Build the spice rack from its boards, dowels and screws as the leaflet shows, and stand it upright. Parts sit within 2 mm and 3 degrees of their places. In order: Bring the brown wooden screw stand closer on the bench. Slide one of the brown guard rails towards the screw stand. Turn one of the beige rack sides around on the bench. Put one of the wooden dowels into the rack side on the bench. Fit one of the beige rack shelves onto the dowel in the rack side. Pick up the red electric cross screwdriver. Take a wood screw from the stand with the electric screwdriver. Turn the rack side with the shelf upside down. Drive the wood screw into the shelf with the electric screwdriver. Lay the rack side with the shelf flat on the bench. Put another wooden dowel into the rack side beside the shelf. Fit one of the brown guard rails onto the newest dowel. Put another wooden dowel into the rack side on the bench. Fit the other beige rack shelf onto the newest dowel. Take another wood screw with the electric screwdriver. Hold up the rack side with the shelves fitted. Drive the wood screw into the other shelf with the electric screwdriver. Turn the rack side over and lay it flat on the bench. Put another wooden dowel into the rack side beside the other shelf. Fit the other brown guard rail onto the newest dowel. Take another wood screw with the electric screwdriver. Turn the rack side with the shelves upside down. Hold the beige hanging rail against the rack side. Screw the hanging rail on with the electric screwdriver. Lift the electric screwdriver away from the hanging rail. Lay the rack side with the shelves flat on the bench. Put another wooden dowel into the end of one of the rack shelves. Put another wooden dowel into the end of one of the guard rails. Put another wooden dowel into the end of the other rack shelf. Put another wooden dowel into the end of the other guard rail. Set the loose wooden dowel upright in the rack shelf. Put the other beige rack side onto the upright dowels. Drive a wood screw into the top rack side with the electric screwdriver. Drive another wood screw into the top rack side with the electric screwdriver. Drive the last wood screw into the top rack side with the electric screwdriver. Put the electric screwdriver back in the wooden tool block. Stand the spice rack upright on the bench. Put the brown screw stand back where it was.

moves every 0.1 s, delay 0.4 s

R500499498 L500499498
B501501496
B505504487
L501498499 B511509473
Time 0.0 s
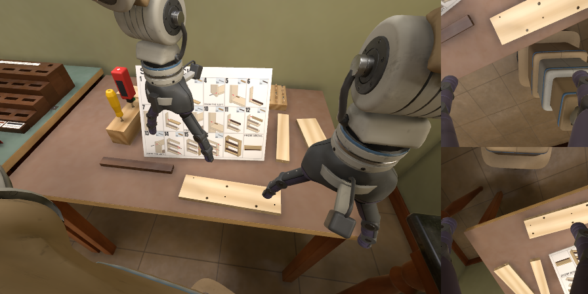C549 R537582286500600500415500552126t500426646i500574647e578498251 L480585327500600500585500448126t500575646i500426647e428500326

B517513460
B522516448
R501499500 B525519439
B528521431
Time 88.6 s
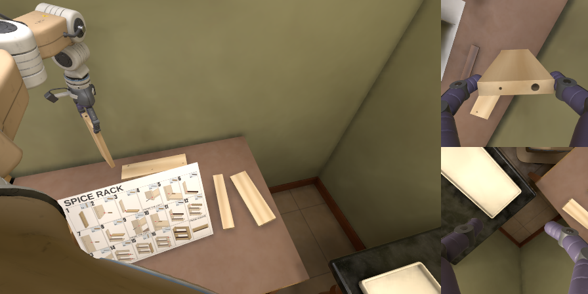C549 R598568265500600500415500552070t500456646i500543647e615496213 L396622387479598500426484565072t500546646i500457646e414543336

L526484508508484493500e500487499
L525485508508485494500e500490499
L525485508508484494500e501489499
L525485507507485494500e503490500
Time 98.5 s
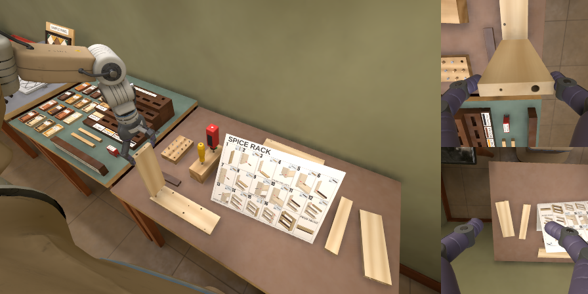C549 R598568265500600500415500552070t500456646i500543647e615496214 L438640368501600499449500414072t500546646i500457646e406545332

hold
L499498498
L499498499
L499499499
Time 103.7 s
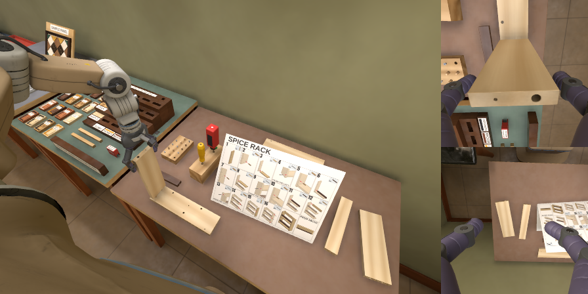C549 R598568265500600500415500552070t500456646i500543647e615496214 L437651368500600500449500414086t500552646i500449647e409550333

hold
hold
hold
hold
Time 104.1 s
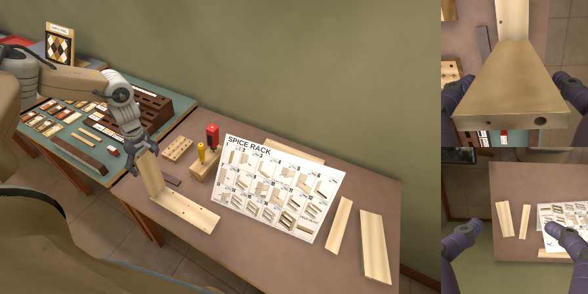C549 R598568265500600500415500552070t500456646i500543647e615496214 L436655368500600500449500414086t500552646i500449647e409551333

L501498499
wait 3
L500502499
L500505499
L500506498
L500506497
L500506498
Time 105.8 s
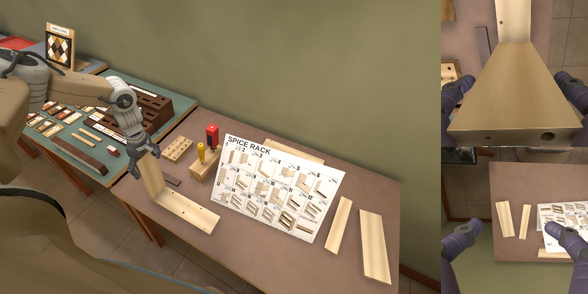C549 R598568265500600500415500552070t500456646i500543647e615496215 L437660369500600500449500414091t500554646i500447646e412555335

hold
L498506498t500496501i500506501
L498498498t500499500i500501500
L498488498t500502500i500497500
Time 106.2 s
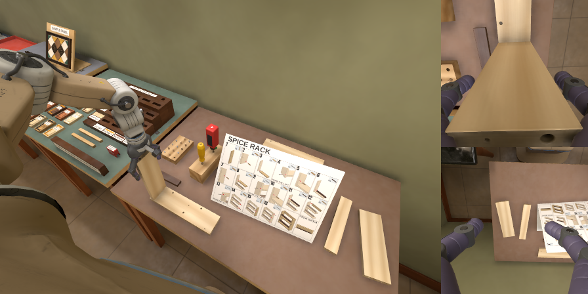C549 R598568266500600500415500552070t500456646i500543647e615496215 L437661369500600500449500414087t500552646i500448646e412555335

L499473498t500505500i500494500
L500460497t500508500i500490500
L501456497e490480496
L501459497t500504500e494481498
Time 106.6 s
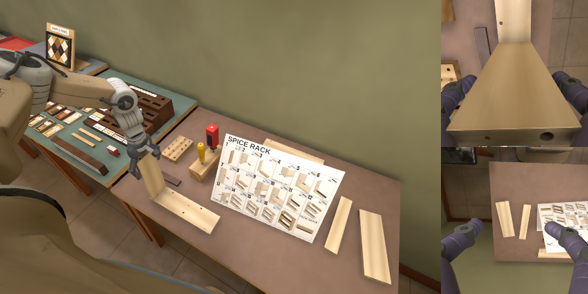C549 R598568265500600500415500552070t500456646i500543647e615496214 L437660368500600500449500414083t500550646i500450646e411554334

L501468498t500502500e497487498
L500477499e499492501
L500487499t500501500i500500501e501496502
L500495499e503496503
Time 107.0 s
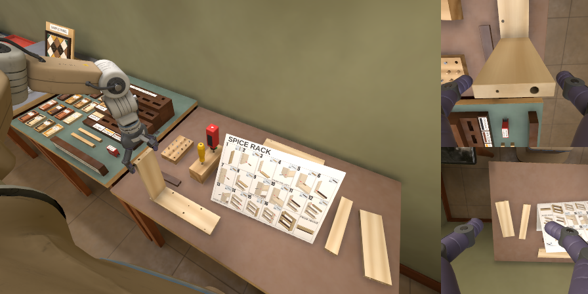C549 R598568265500600500415500552070t500456646i500543647e615496214 L437644368500600501449501414099t500558646i500442646e406546332

Le504499502
Li500501500
hold
hold
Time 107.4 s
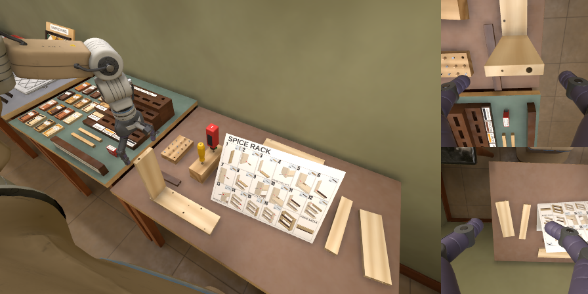C549 R598568265500600500415500552070t500456646i500543647e615496214 L437636368500600500449500414102t500559646i500440646e405543331

B502504506
B507511516
B512518527
B516526537
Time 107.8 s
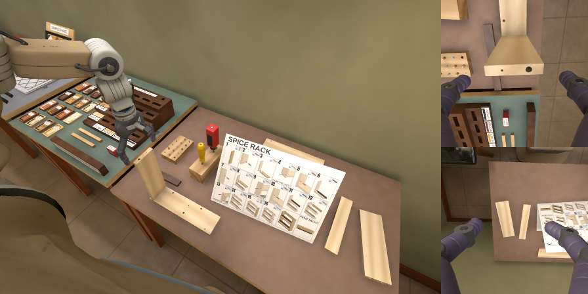C549 R598568265500600500415500552070t500456646i500543647e615496214 L436637368500600500449500414101t500559646i500441647e405543331

B519533547
B523539556
B526545565
B528550571
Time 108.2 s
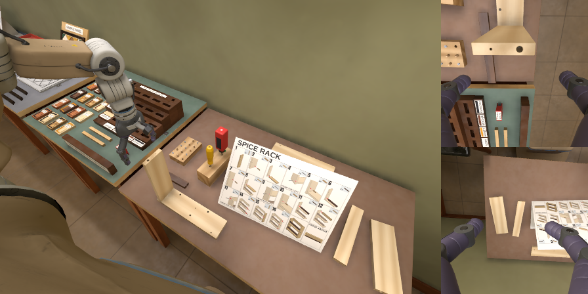C549 R598569266500600500415500552070t500456646i500543647e614496216 L436636369499600500449500414101t500559646i500441647e404543333

B529552574
B531555579
B531557581
B531557581
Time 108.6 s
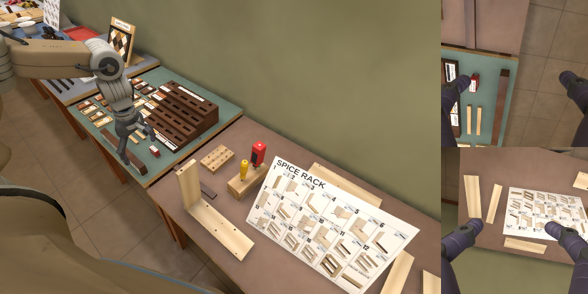C549 R597568265500600500415500552070t500456646i500543647e615496214 L436636368499600500449500414101t500559646i500441647e404543331

B530553576
B530552574
B527548568
B524543561
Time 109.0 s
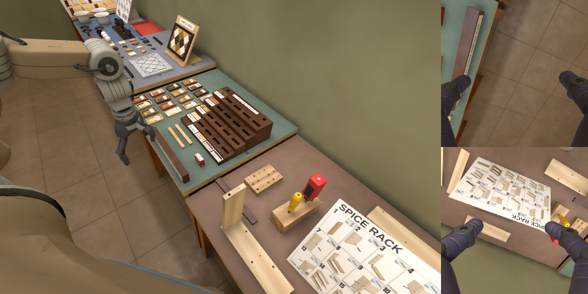C549 R597568265500600500415500552070t500456646i500543647e615496213 L436637367500600500449500414101t500559646i500441647e404543330

B521537553
B519531545
B515524535
B509516523
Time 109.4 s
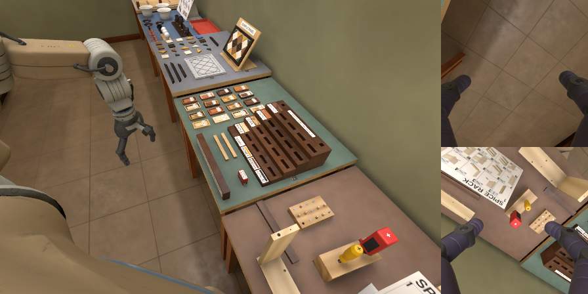C549 R598568264500600500415500552070t500456646i500543647e616496212 L437637367500600500449500414101t500559646i500441647e404543330

B505509512
hold
hold
hold
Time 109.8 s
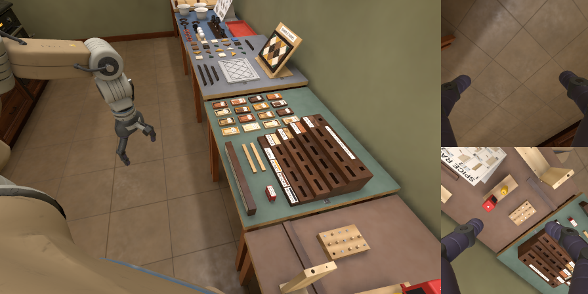C549 R598568264500600500415500552070t500456646i500543647e616496212 L437637367500600500449500414101t500559646i500441647e405543330

hold
hold
hold
hold
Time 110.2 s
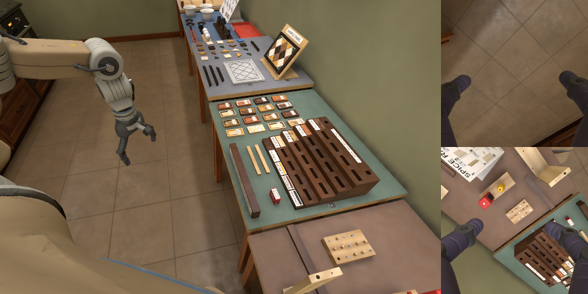C549 R598568265500600500415500552070t500456646i500543647e615496214 L437636368499600500449500414101t500559646i500441647e404543332

hold
hold
R501501498t500501500i500499500
R505510499500503500500t500504500i500495500e501501501
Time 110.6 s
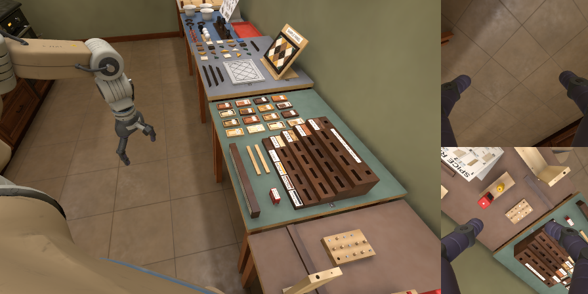C549 R598568265500600500415500552070t500456646i500543647e615496214 L436637368500600500449500414101t500559646i500441647e405543331

R511522499500507500500t500501500i500499500e502502499
R518536499500512500500e506507500
R522545499501515500500e512517504
R525552499501517500500e517526508
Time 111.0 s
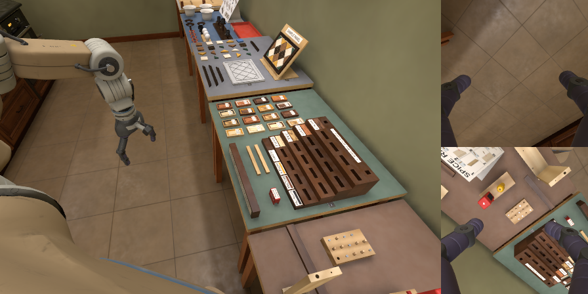C549 R598570265500600500416500554068t500457646i500542647e616496214 L436637368500600500449500414101t500559646i500441647e405543331

R526554499501517500500
R527555500501518500500
R527556500501518499500e518541509
R526556499501518499500e516545508
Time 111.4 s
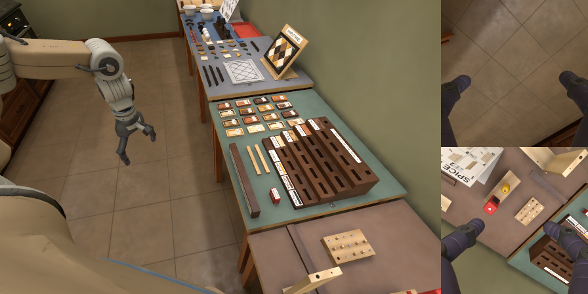C549 R607589266500600499428500570067t500457646i500541647e620503215 L437637368500600500449500414101t500559646i500441647e405543331

R526555499501518499500e513546507
R527556499501518499500
R526554500501518500500
R525554499501517500500
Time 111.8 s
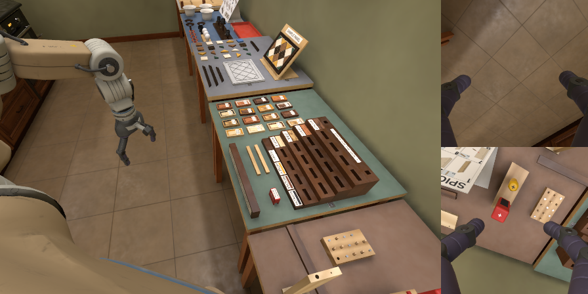C549 R618613266500600500449500586068t500457646i500541647e627519218 L436637368500600500449500414101t500559646i500441647e404543331

R523547500501515499500
R518537500501512499500
R512525500501509499500
R506512499
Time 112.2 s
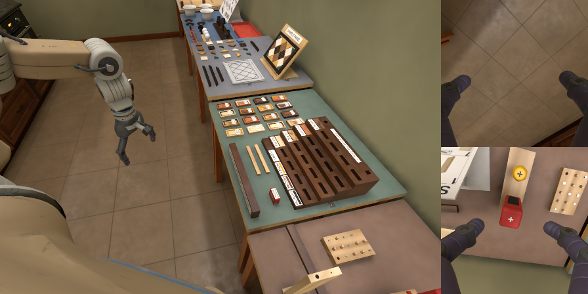C549 R629636267499600499473500596068t500457646i500541647e630536221 L436636368500600500449500414101t500559646i500441647e404543331

hold
hold
hold
hold
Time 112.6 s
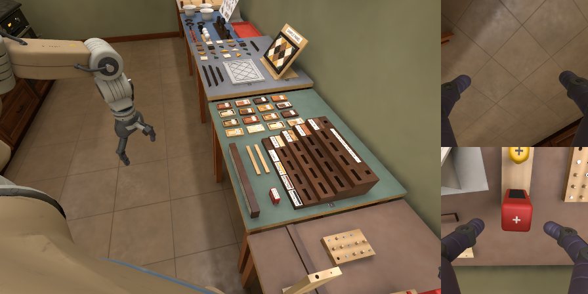C549 R635649267500600500486500599068t500457646i500541647e629545224 L436636368500600500449500414101t500559646i500441647e404543331

hold
R501499498
hold
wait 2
R499509500
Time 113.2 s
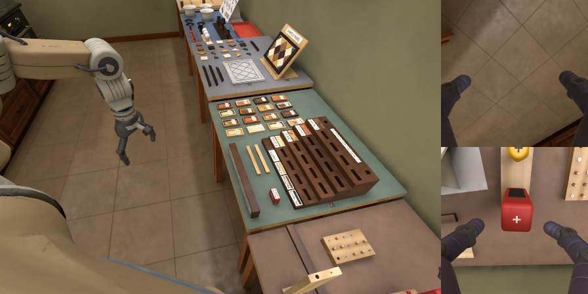C549 R635649267500600500486500599068t500457646i500541647e630545223 L436636368500600500449500414101t500559646i500441647e404543331

R498519501500501501500
R499525500
R499529500e493526509
R500533498e492531509
R500536498e488529511
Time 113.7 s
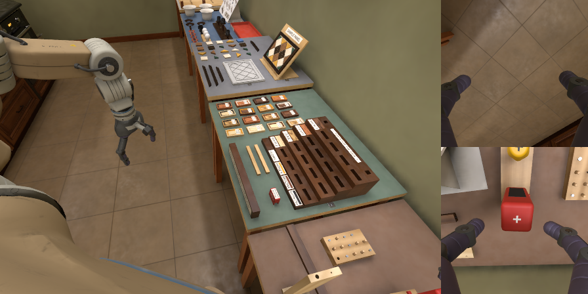C549 R635651267500600500486500599068t500457646i500541647e629548225 L436636368500600500449500414101t500559646i500441647e404543331

R500532498e488526511
R499525499
R499519498
R500512498
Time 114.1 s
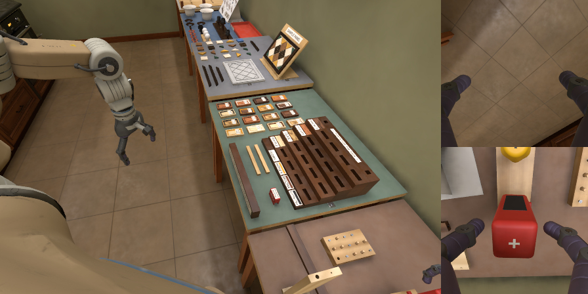C549 R635665267499600499487500599068t500457646i500541647e625559228 L436636368500600500449500414101t500559646i500441647e404543331

R500506498
hold
hold
hold
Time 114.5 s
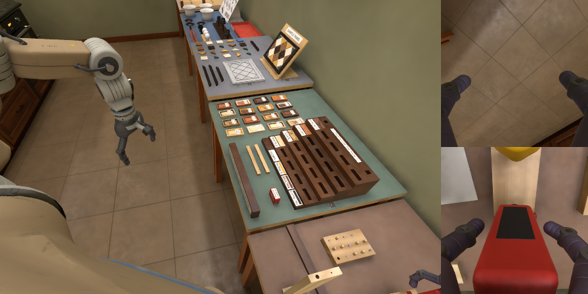C549 R635676268499600500487500599068t500457646i500541647e622566231 L436636368500600500449500414101t500559646i500441647e404543331

Rt500505500i500495500
hold
Rt500505500
Rt500505500i500495500
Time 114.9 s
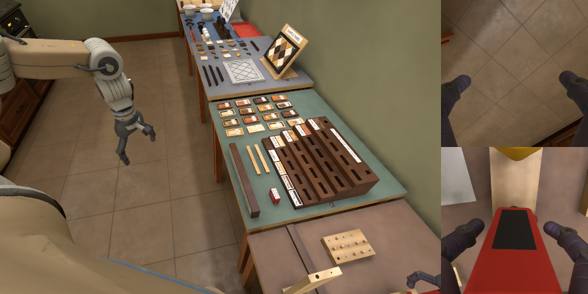C549 R635677268499600500487500599068t500457646i500541647e622567231 L436636368500600500449500414101t500559646i500441647e404543331

Rt500505500i500495500
Rt500505500i500495500
Rt500505500i500495500
Rt500505500i500495500
